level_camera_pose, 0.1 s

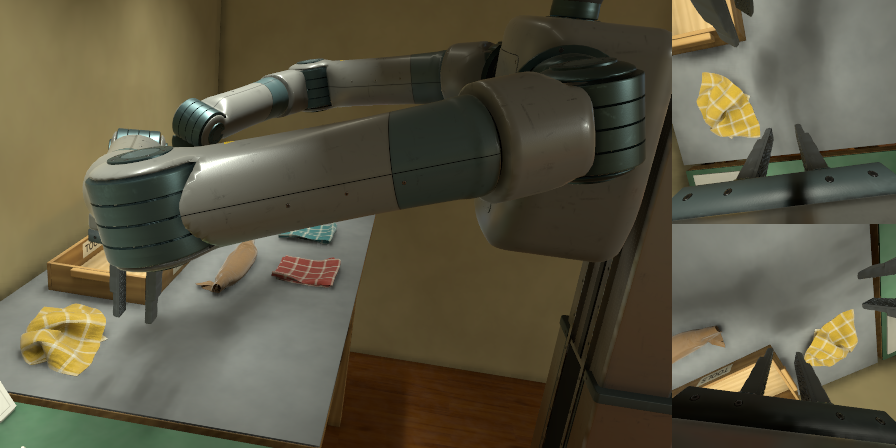R -281 468 1060, -28 96 4, -64 -16 -75, 40. L -267 490 879, -5 100 8, 99 6 -13, 40. Base. Camera 604, 3 34 94, 99 -10 0
R430617515472596504436484425040 L433622470495600508599506487040 B500500500

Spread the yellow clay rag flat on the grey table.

R414622511470595507450491414040 L423626467497600508599504487040
